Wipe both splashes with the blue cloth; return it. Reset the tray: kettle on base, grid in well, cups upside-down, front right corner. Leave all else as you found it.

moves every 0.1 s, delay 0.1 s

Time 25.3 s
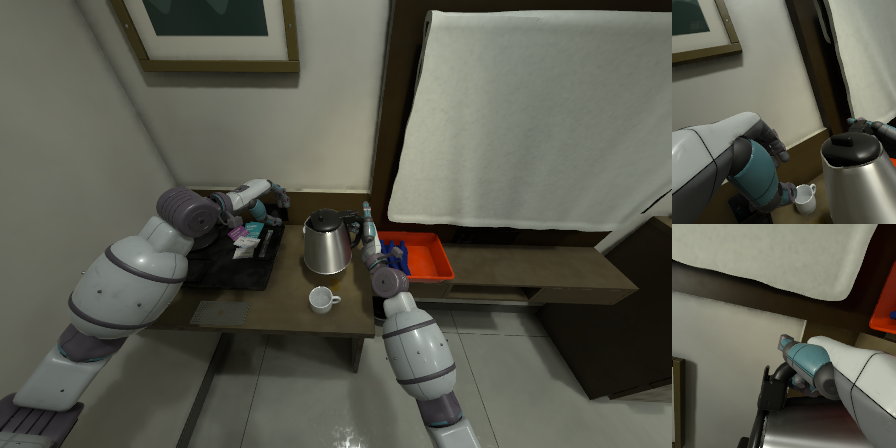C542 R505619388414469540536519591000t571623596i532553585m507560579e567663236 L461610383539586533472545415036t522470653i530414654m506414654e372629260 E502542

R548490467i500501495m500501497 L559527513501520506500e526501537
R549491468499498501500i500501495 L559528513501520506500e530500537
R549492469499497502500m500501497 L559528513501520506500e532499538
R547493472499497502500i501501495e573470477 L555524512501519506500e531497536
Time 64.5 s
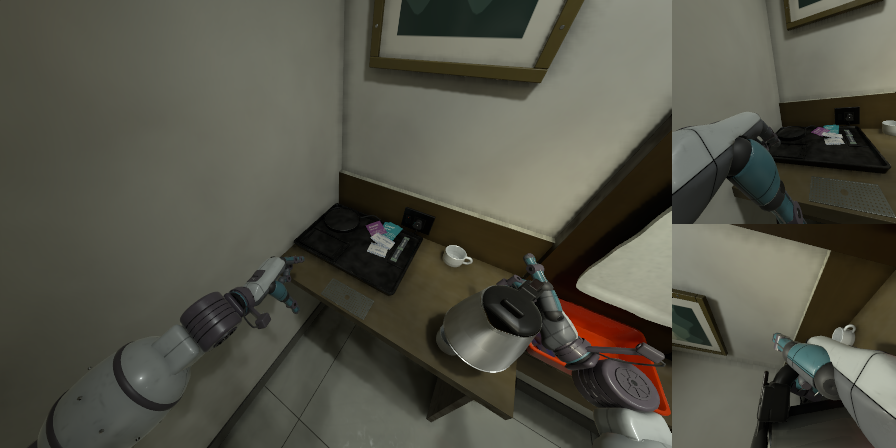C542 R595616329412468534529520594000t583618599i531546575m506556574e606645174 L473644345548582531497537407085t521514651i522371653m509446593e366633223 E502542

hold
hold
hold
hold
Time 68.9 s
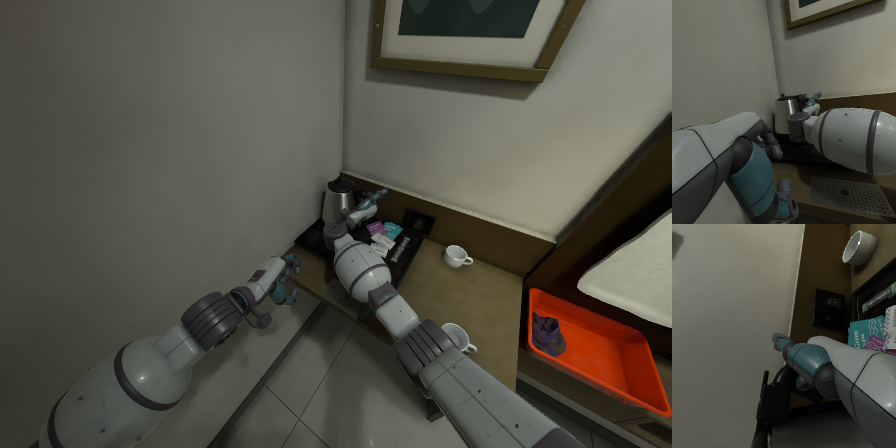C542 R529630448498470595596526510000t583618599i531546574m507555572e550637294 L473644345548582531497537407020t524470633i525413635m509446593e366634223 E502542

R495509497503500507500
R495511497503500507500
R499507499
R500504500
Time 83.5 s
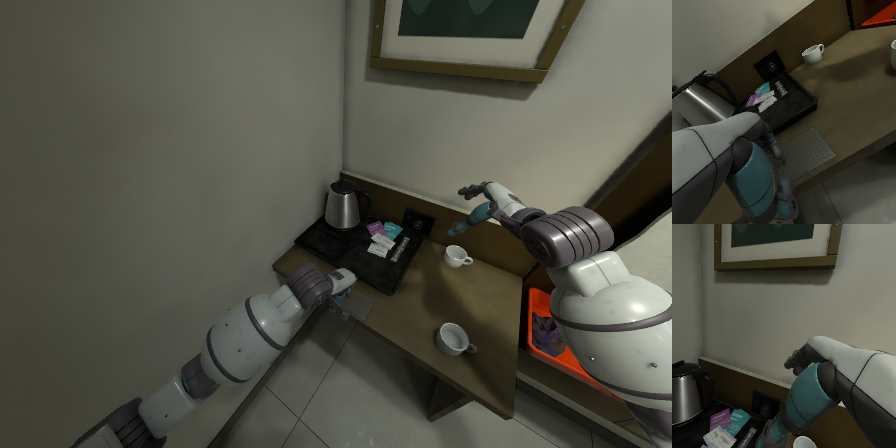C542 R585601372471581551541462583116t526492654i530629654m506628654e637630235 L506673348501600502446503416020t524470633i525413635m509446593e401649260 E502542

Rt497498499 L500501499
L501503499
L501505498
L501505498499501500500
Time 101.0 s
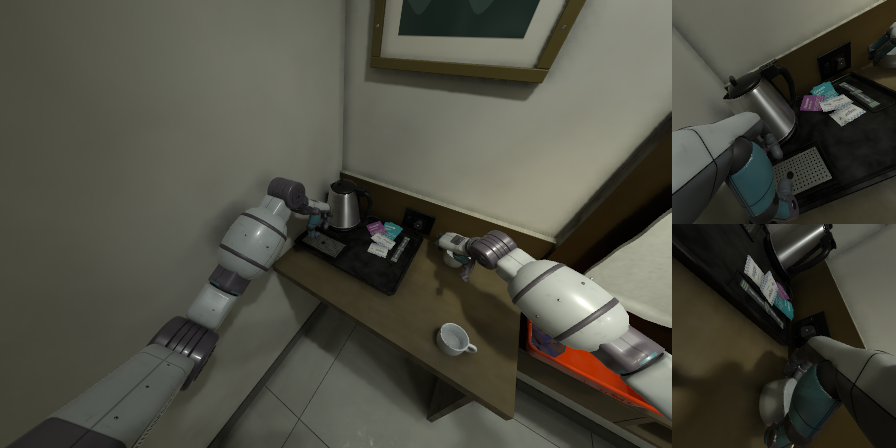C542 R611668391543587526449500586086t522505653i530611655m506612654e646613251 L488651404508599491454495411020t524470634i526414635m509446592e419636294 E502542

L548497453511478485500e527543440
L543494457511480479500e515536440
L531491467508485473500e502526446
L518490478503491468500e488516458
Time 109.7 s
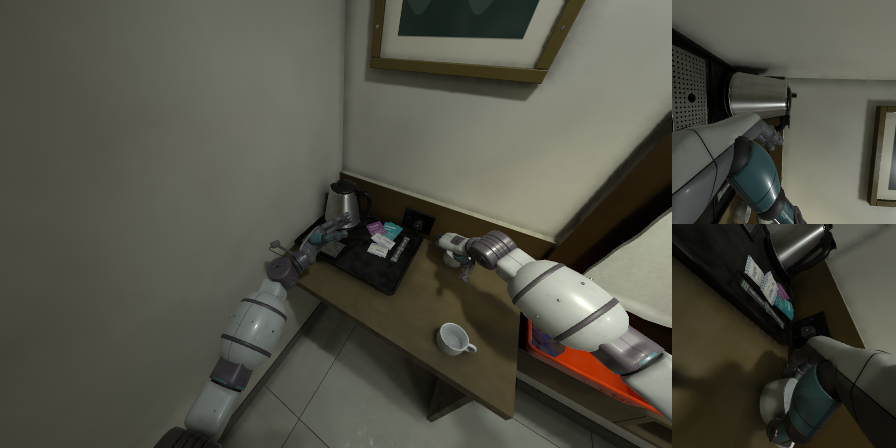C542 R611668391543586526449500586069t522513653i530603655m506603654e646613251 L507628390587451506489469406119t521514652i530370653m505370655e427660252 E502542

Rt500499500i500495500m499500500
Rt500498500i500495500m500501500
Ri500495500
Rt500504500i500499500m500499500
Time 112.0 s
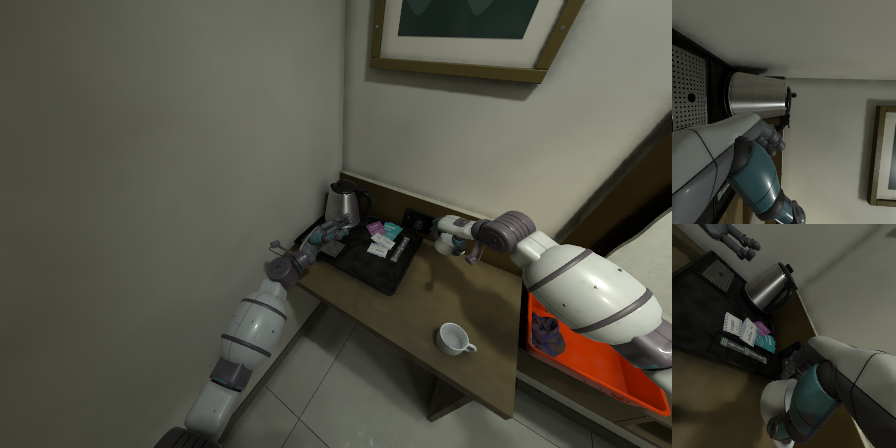C542 R594646388517595527449485585063t522516653i530596655m505601654e650609251 L507628390587451506489469406094t522499653i530385655m505384655e427660252 E502542

R449487505499498534500 Lt500499500i500501500m500501500
R453489504501499535500 Lt500497500
R457489503504500535500 Lt500501500i500501500m500501500
R458489500506501534500
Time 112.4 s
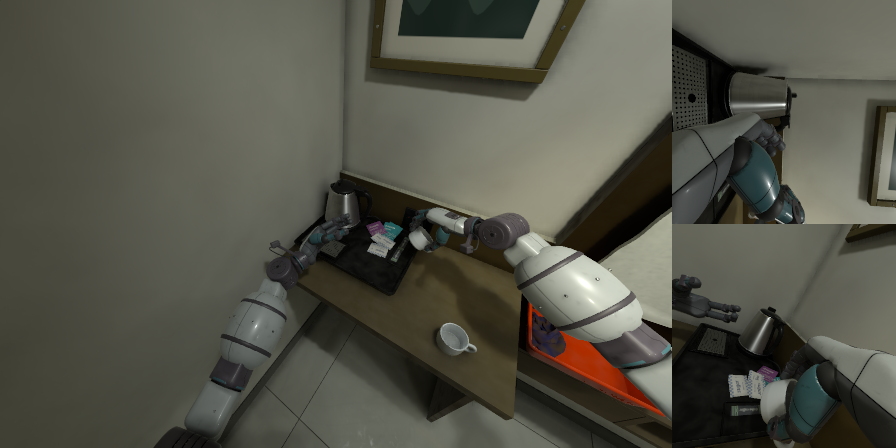C542 R572640390472592526459464584063t522516653i530596655m505601654e645615252 L507628390587451506489469406091t522497653i530386655m506385655e427660251 E502542

R457487497508502533500
R454485494509502533500
R451483491511503532500
R451482490511504530500 L499500500500500499500
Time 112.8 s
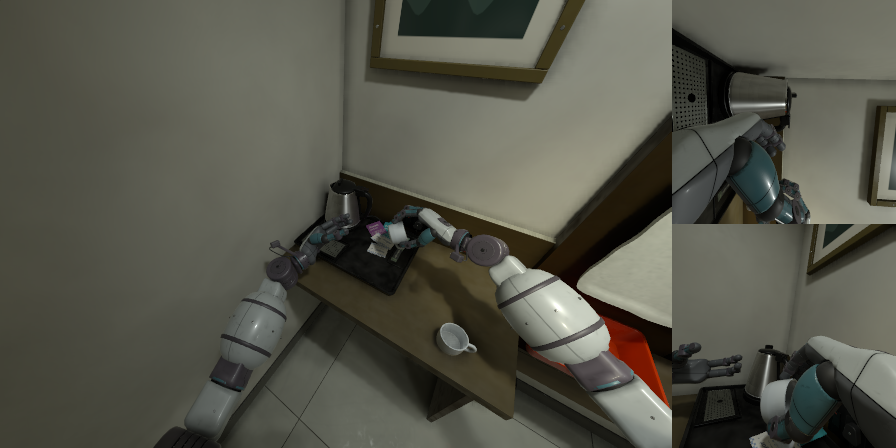C542 R552633389435567535482442579063t522516653i530596655m505601654e635628246 L507628390587451506489469406091t522498653i530386655m506386654e427660252 E502542

R458485491509504525500
R467489494507502519500
R481495497504501511500
hold
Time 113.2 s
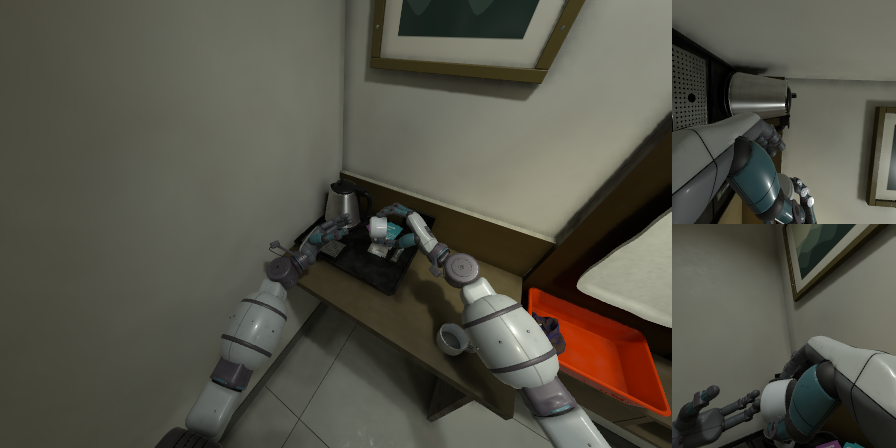C542 R536626386419539544506431572063t522516653i530596655m505601654e615646239 L507628390587450506488469406091t522498653i530386655m506386654e428660252 E502542

L501500500
hold
hold
hold
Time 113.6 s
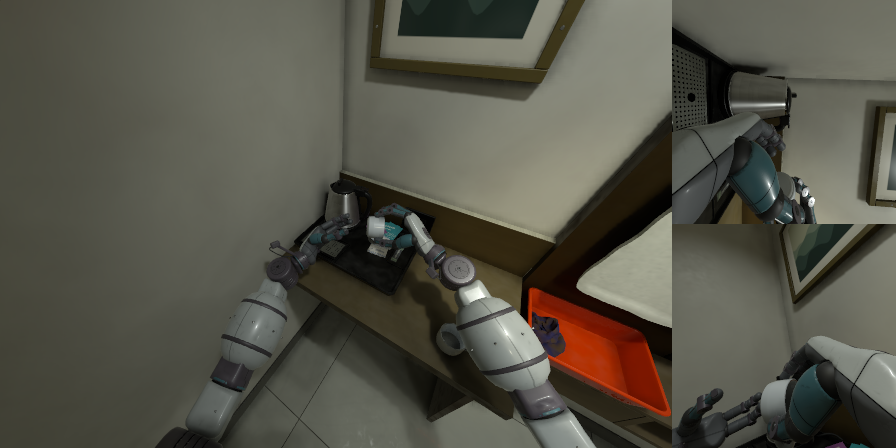C542 R535626386419538544507431572063t522516653i530596655m505601654e610649238 L507628390587450506488469406091t522498653i530386655m506386654e427660251 E502542

hold
R499499500 L499501500
hold
R499499500
Rt499515499m501494500
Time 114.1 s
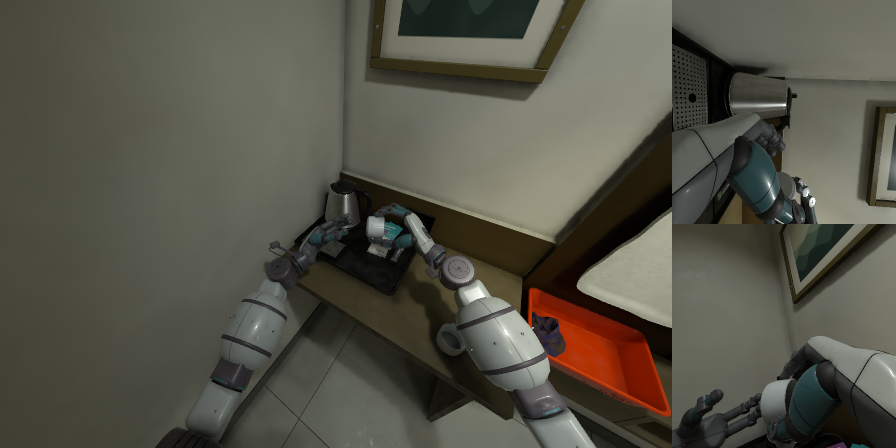C542 R535626386419538544507431572063t522516653i530596655m505601654e610649238 L507628390587450506488469406091t522498653i530386655m506386654e428660251 E502542

hold
hold
L512500501500501500500e495497507
Rt502515498i499492499 L523500502e494495513
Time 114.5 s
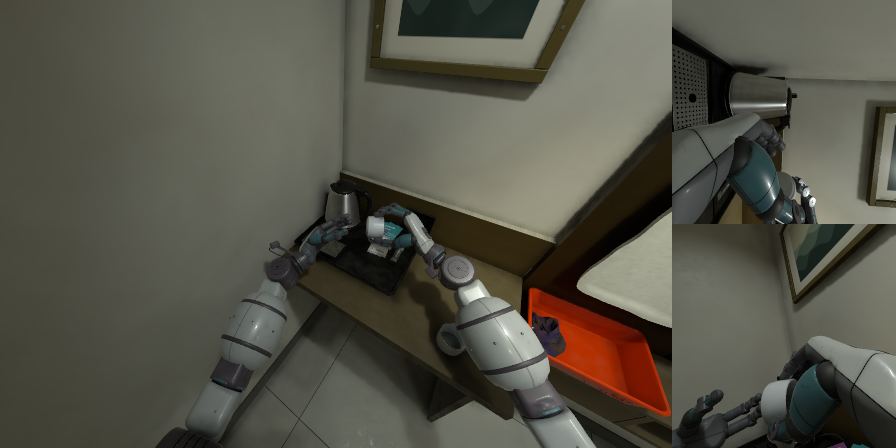C542 R535626386419538544507431572063t520515653i530595655m506601655e610649238 L507628390587450506488469406091t522498653i530386655m506386654e428660251 E502542

L530501503499501500500
L529502502499501501500
L526501500
L522499499500501500500
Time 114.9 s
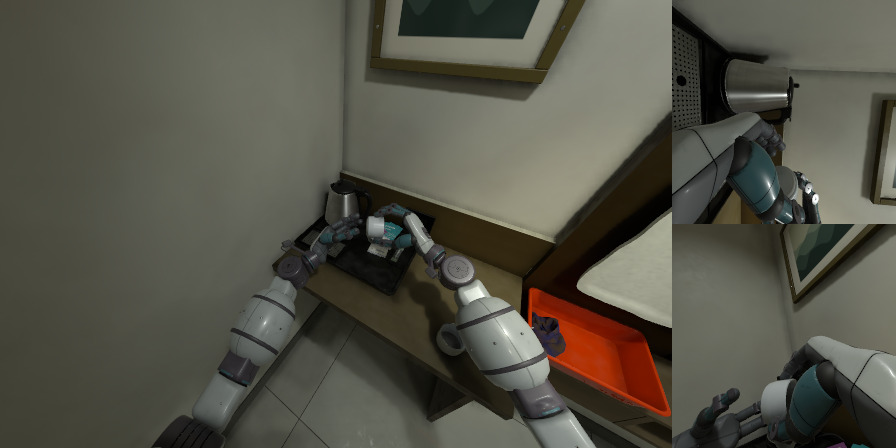C542 R535626386419538544507431572063t521515653i530595655m506601655e610649238 L517629391587450505487468406091t522498653i530386655m506386654e428659256 E502542

L521499497
L519499497
L513499498
hold
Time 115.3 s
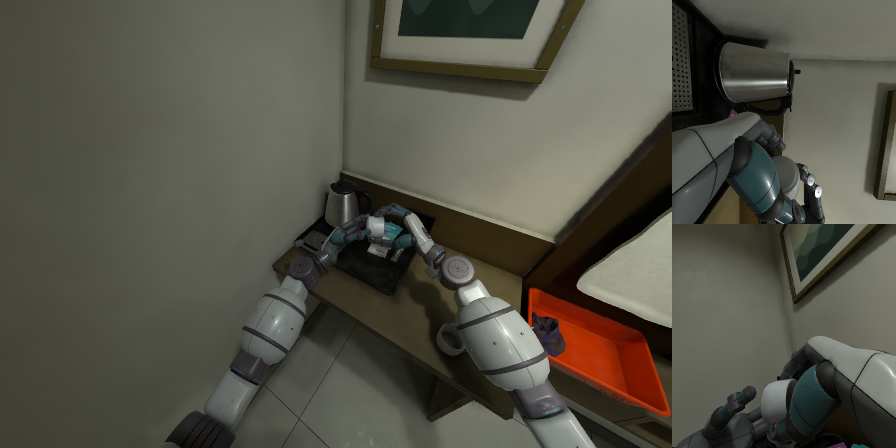C542 R535626386419538544507431572063t521515653i530595655m506601655e610649238 L526628390587450504486468406091t522498653i530386655m506386654e433659257 E502542

hold
hold
Lt500497500i500503500m500504500
Lt500496500i500504500m500505500
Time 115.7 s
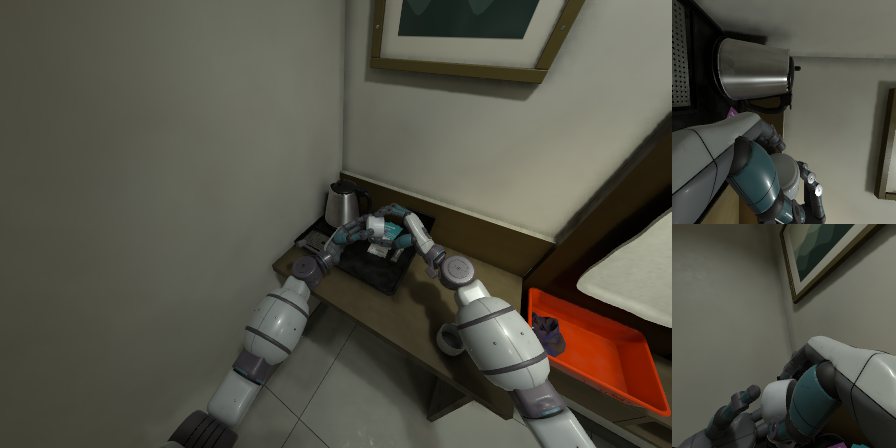C542 R535626386419538544507431572063t521515653i530595655m506601655e610649238 L527628390587450504486468406091t522498653i530386655m506386654e434659257 E502542

Lt500496500i500504500m500505500
Lt500496500i500504500m500505500
Lt500496500i500504500m500505500
Rt503515499m500494499 Lt500496500i500504500m500505500
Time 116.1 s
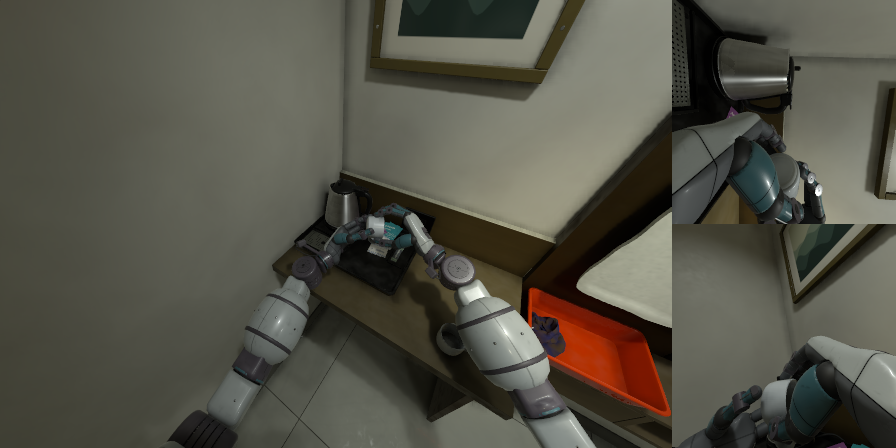C542 R535626386419538544507431572063t521515653i530595655m506601655e610649238 L527628390587450504486468406082t522494653i530391655m506392654e434659257 E502542

Lt500496500i500504500m500505500
Lt500496500i500504500m500499500
Lt500496500i500505500m500499500
Lt500496500i500505500
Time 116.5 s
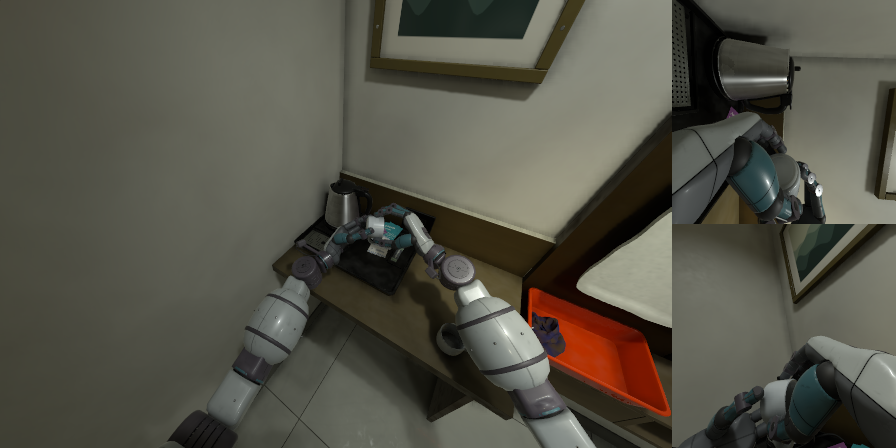C542 R535626386419538544507431572063t523515653i530595655m506601655e610649238 L527628390587450504486468406072t522489653i530396655m506396654e434659257 E502542

Lt500496500i500505500
Lt500496500i500505500
Rt500515499m501495499 Lt500496500i500499500
Lt500496500i500499500
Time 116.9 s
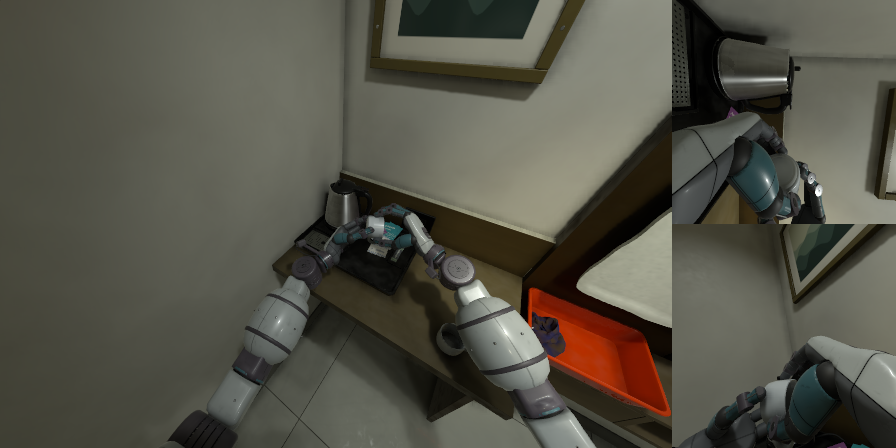C542 R535626386419538544507431572063t523515653i530595655m506601655e610649238 L527628390587450504486468406066t522484653i530401655m506394654e434659257 E502542

R500500500 Lt500498500i500503500m500501500
Lt500494499i500508499m500503500
Lt500489499i500511499m500505500
Lt501488499i500510499
Lt501487499i500511499m500506500
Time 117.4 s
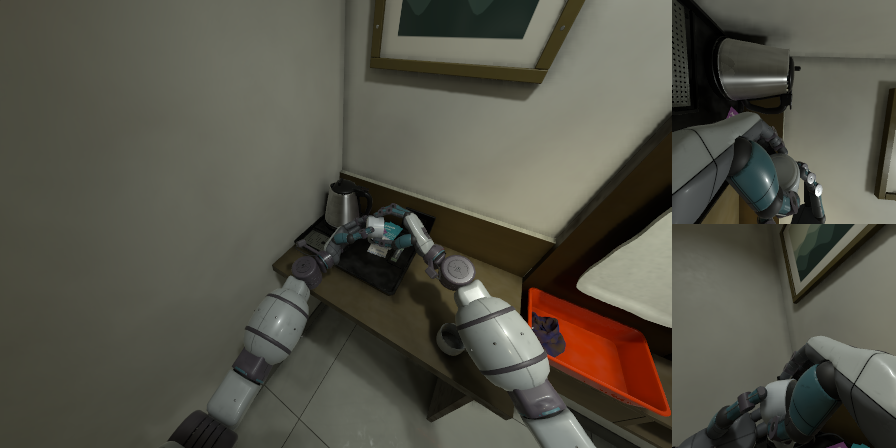C542 R535626386419538544507431572063t522515653i530595655m506601655e610649238 L527628390587450504486468406061t522482653i530403655m506396655e434659257 E502542

Lm500506499
Lt501487498i499511499
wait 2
Rt500508500i500496500m500498500
Rt500501500i500500501m500500501
Rt500499500i500501500m500501500
hold
Ri500501499m500501499
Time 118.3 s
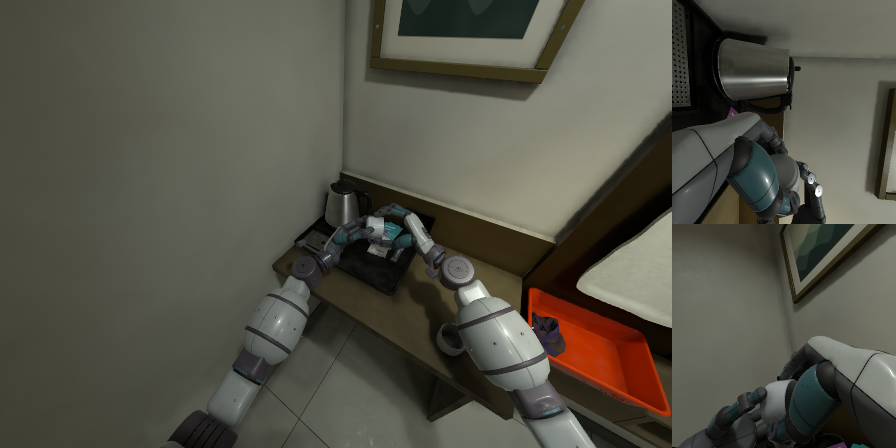C542 R535626386419538544507431572065t522513653i530596655m506602655e610649238 L527628390587450504486468406061t522482653i530403655m506397654e434659257 E502542

Rt500499500i500502500m500502500
Rt500496500i500505500m500505500
Rt500492500i500511500m500508500
Rt499490500i500513500m500509500
Rt499495500m500505500 L500500500
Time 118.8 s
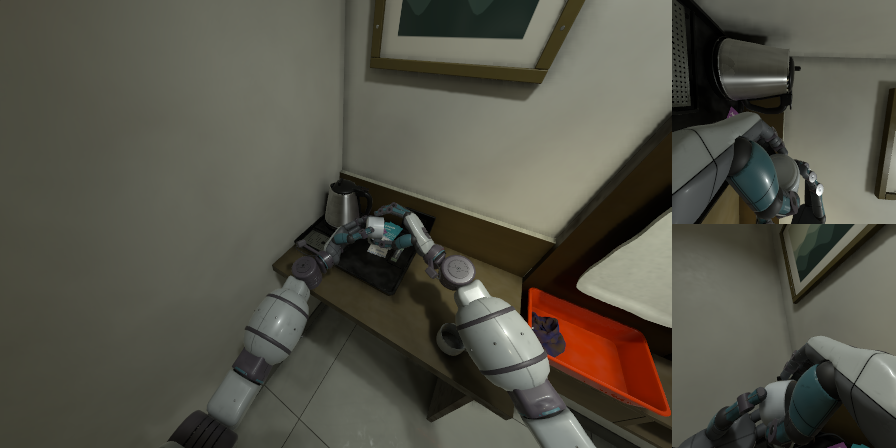C542 R535626386419538544507431572075t522509654i530602655m506607655e610649238 L527628390587450504486468406061t522482653i530403655m506397654e434659257 E502542

Rt500499500
hold
R508500498t500501500 L493500500500500502500
R523500496 L480501501501500505500
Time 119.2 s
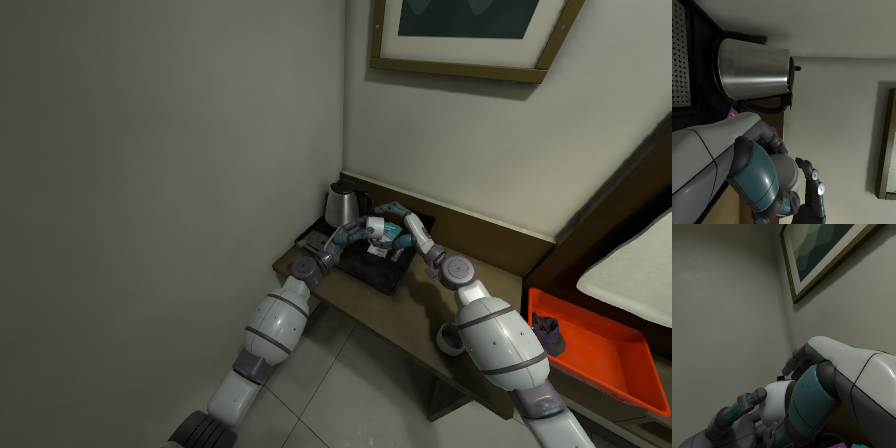C542 R535626386419538544507431572087t522504654i530611655m506612655e610649238 L527628390587451504486468406061t522482653i530403655m506397654e434659257 E502542

R535500488498501499500 L479504498504500512500
R538501478495504496500 L495507492509500521500e450485514
R531502475493506494500e557466472 L510507488511500524500
R518501478494507495500 L512505490509500518500
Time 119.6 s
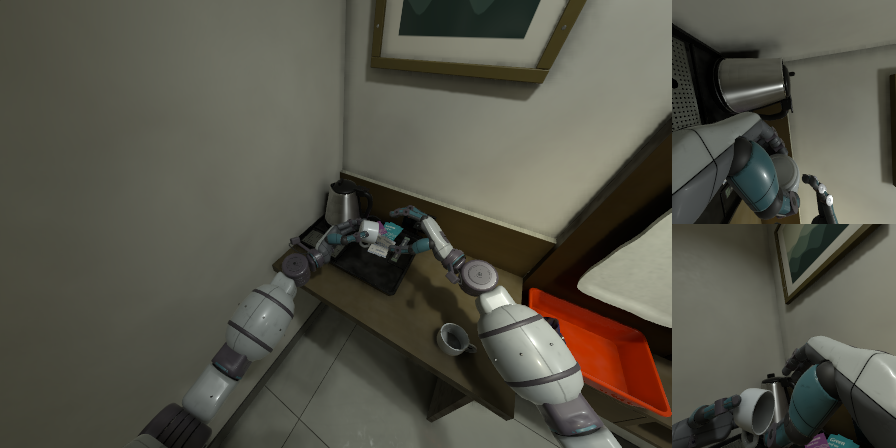C542 R548626380422543546507434575087t521504653i530611655m506612655e619645231 L523631388595469501493473404061t521482653i530403655m506397654e421656259 E502542

R505501483496506497500 L510505492505500512500
R501501486496507497500e493508481 L508504495504500510500
R501502487495507496500e473522479 L507503495505500510500e478485516
R503501487495508496500e466525479 L507502494505500509500e480485515
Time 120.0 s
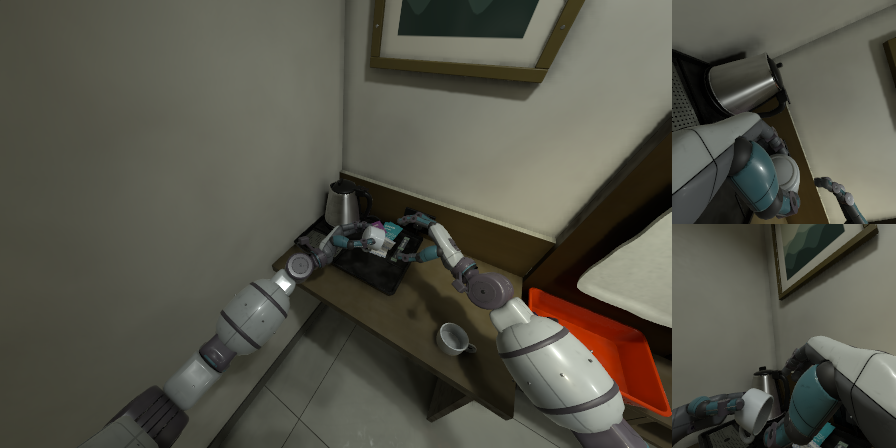C542 R551628373429550549511439578087t521504653i530611655m506612655e628639223 L527634385599487500497480402061t521482653i530403655m506397654e408650265 E502542

R504501487495508496500e465524480 L508502494505500509500e486488511
R504503485494509495500e466521481 L509505493504499511500e495496504
R504503484492510495500e468518482 L511505492504499514500e508506495
R505503482491511495500e467517483 L512505492505498515500e519513488
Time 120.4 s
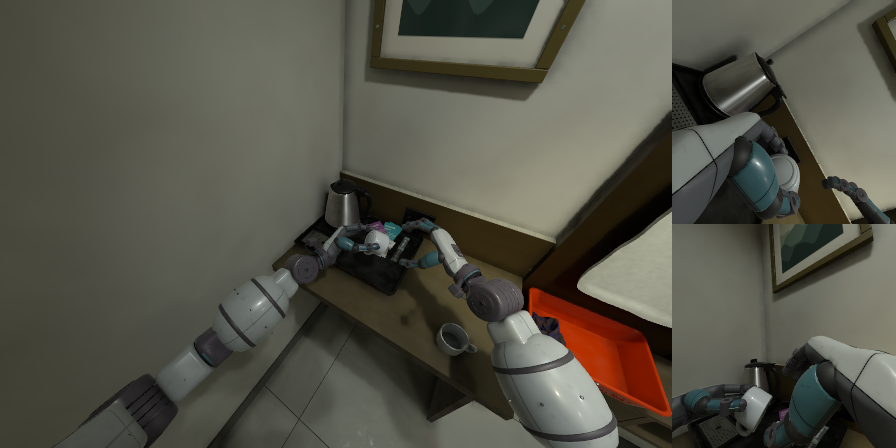C542 R553629368438558553517444581087t521504653i530611655m506612655e615648215 L530637382600501500500486401061t521482653i530403655m506397654e403646269 E502542

R505503482491511495500e465517486 L512506492505498516500
R509505476487510494500e473512488 L512509491503498520500
R516508468479509493500e494502493 L514508490502497527500
R525510459473503494500e528486495 L515507489500497533500
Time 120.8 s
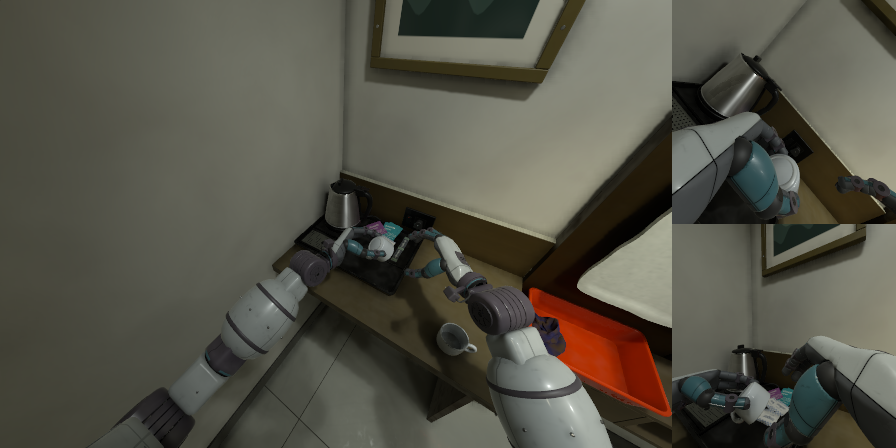C542 R557631359451571551526456586087t521504653i530611655m506612655e602655208 L535641379596526503506492400061t521482653i530403655m506397654e411651265 E502542

R532512455473493497500e559467493 L514504490499498535500
R534513451477485500500e571455481 L512503491498499535500
R532513448483482502500e564451466 L513504491498501535500
R527513445489483502500e547454454 L512511490499502531500
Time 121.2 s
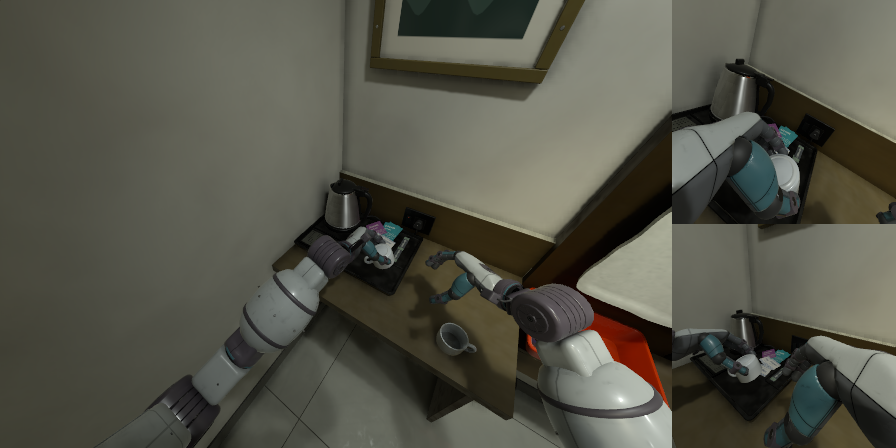C542 R569637339451585520515486598087t521504653i530611655m506612655e619645203 L539645375574567506512495401061t521482653i530403655m506397654e422652270 E502542

R524512443493485501500e530460447 L510520491501502525500
R522517451495489500500 L508529492502501517500
R521524466495494499500 L505530496501501509500
R518529485495497499500 L502524499
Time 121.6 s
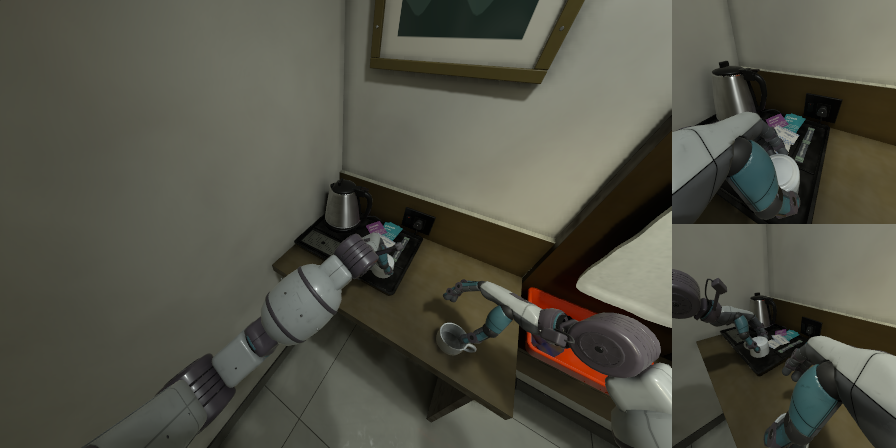C542 R579643318449586503498495600087t521504653i530611655m506612655e632630184 L542654372550586506512500401061t521482653i530403655m506397654e428648280 E502542

R513529500496499499500 L500513501
R508522506
R504511504 L500500500
hold
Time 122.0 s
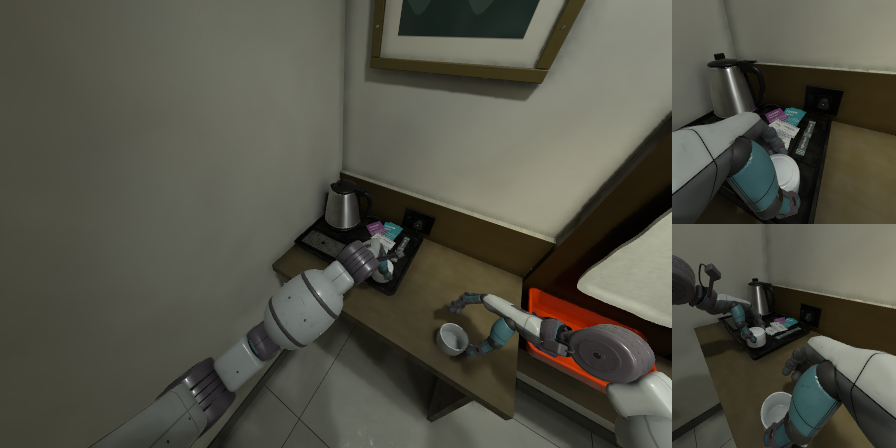C542 R584653317449586499497499600087t521504653i530611655m506612655e633627180 L542659372549587505511500401061t521482653i530403655m506397654e429649278 E502542

L500499499
hold
hold
hold
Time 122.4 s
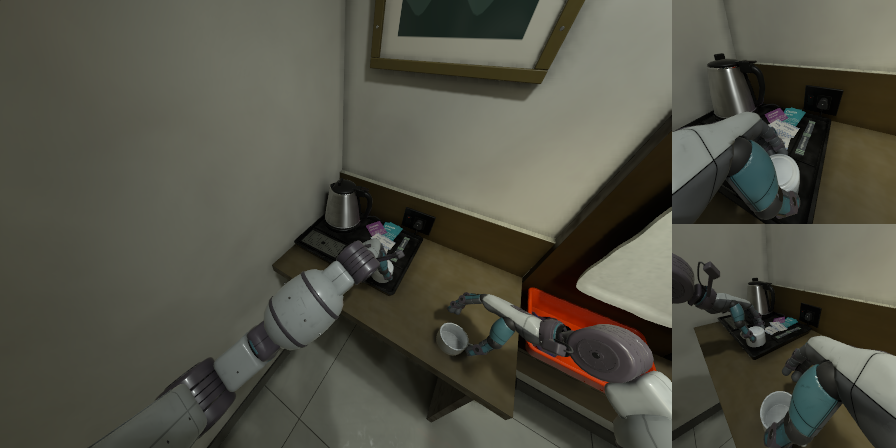C542 R584653317449586499497499600087t521504653i530611655m506612655e633627180 L542659372549587505511500401061t521482653i530403655m506397654e429649278 E502542

hold
R501500500 L501499501
hold
hold
hold
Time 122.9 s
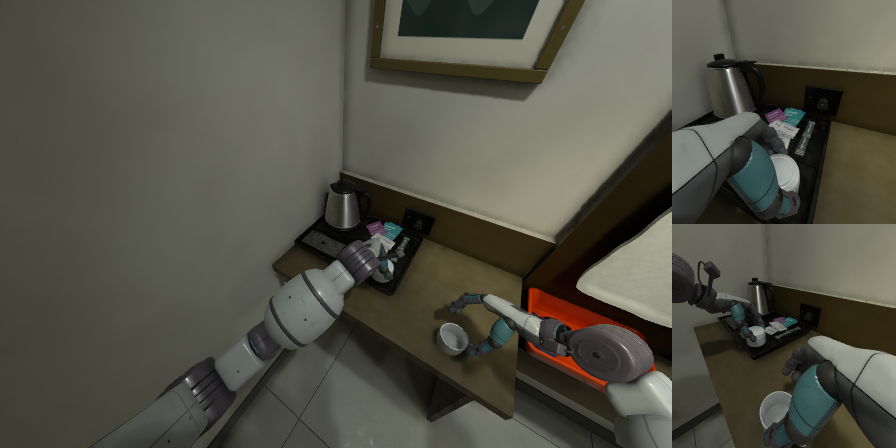C542 R584653317449586499497499600087t521504653i530611655m506612655e633627180 L543659372549587505511500401061t521482653i530403655m506397654e429649278 E502542

hold
L501502500
L502504500501499499500
L503505500
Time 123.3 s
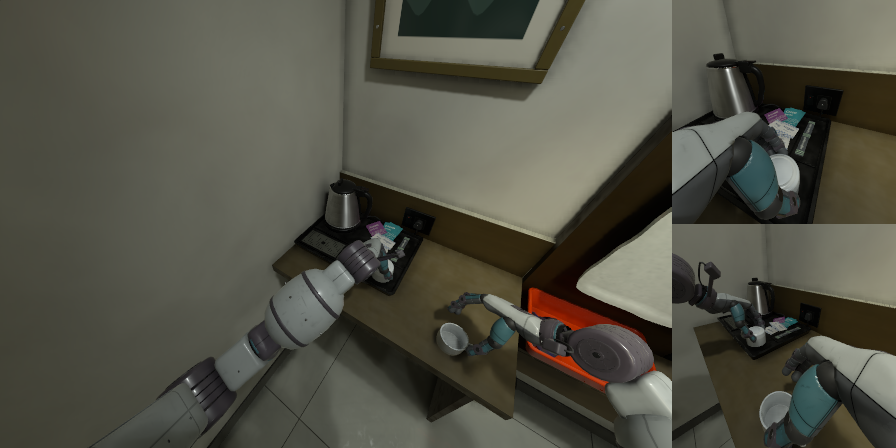C542 R584653317449586499497499600087t521504653i530611655m506612655e633627180 L543660372549587505511500401061t521482653i530403655m506397654e429649278 E502542

L503505500501499498500
L502504501
L501505501
L501505501
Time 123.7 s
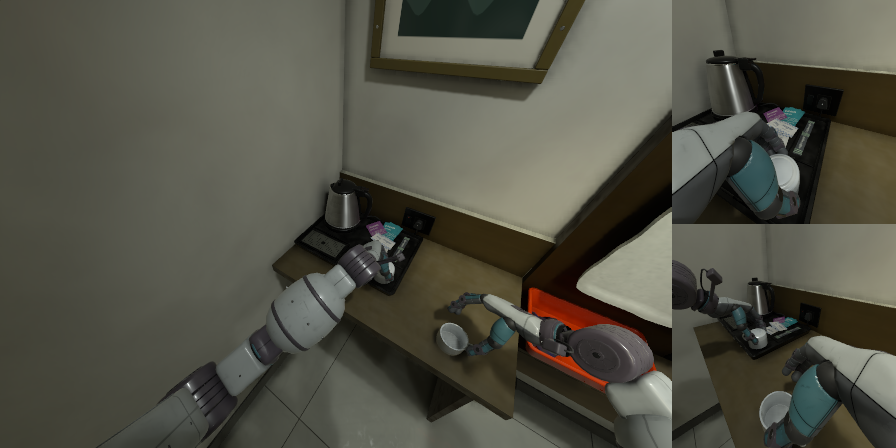C542 R584654317449586499497499600087t521504653i530611655m506612655e633627180 L544662373551586507512501401061t521482653i530403655m506397654e430650276 E502542

L501506500
L500506499e497501500
L500506499
L499508500
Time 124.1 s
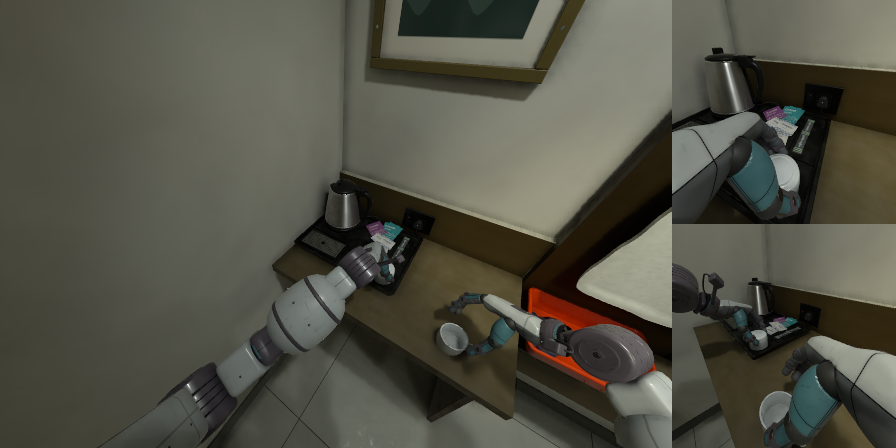C542 R584653317449586499497499600087t521504653i530611655m506612655e633627180 L544663373551586507512501401061t522482653i530403655m506397654e430650276 E502542

L500499500
hold
hold
hold
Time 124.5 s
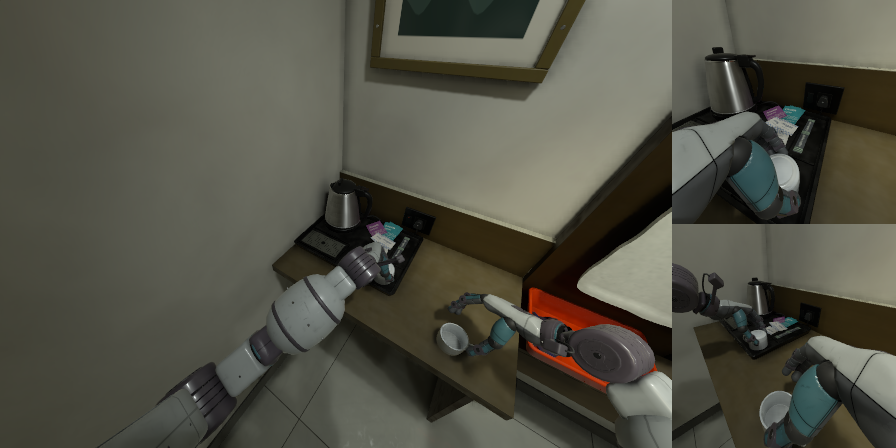C542 R584653317449586499497499600087t521504653i530611655m506612655e633627180 L544663373551586507512500401061t522481653i530403655m506397654e429650276 E502542

hold
hold
Lt500493500i500505500m500502500
Lt501500500i500500501m500501500
Lt500501500i500499500m500499500
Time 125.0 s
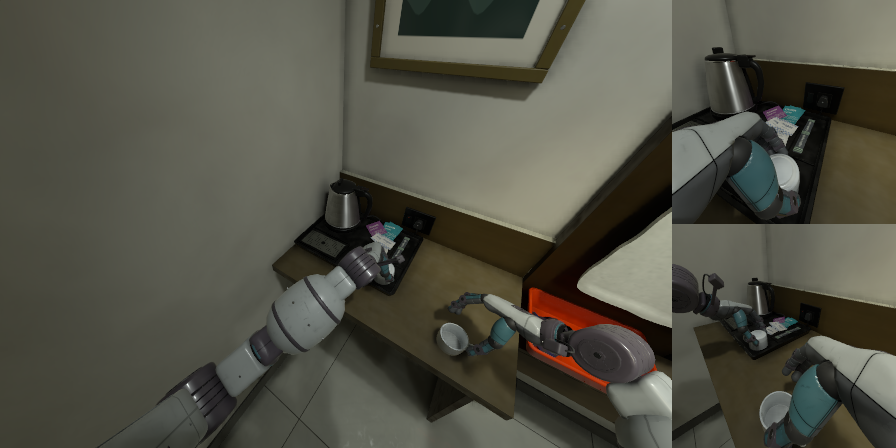C542 R584653317449586499497499600087t521504653i530611655m506612655e633627180 L544663373551586507512501401061t522482653i530403655m506397654e430650276 E502542

hold
Lt500501500i500499499m500499500
Li500499500m500498500
Lt500505500i500495500m500495500
Lt499509500i500490500m500492500
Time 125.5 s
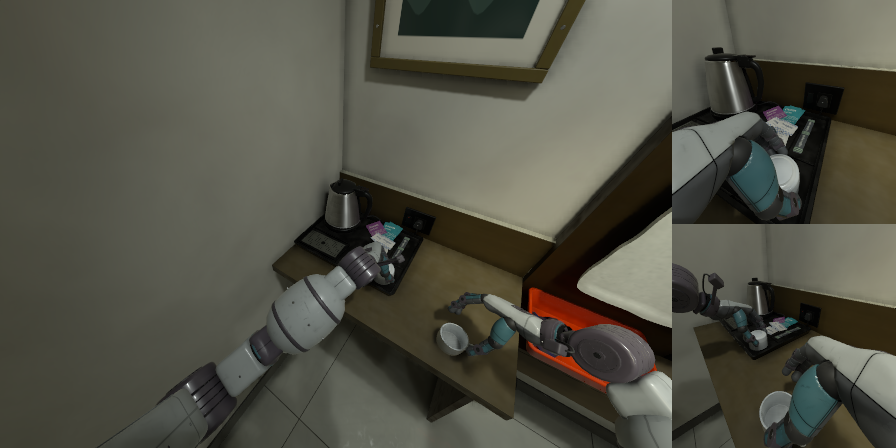C542 R584653317449586499497499600087t521504653i530611655m506612655e633627180 L544663373551586507512501401066t522484653i530400655m505395654e430650276 E502542

Lt499509500i500490500m500492500
Lm500496500
Lm500499500
Lm500502500
R498505500 L499494499t500501500
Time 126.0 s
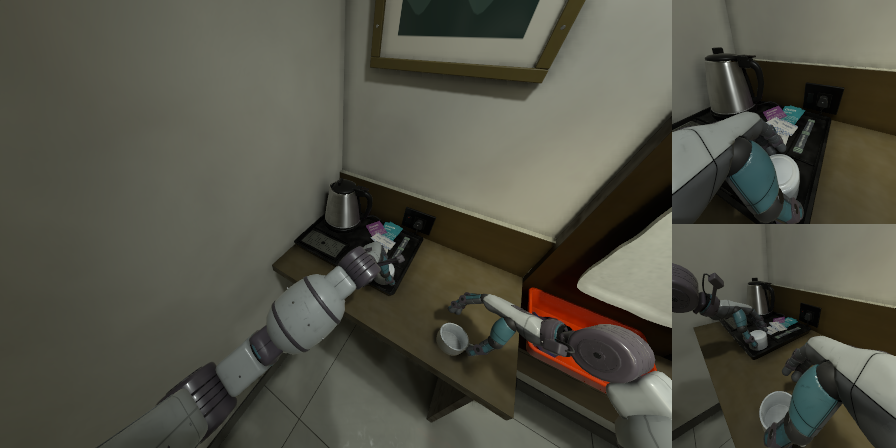C542 R584653317449586499497499600087t521504653i530611655m506612655e633627180 L544663373551586507512501401084t521493653i530390655m505387654e430650276 E502542

R493514500 L497483499m500502500
R491520500499500499500 L495472500
R493522500 L494464500
R495521500 L490460499498500496500e493492510
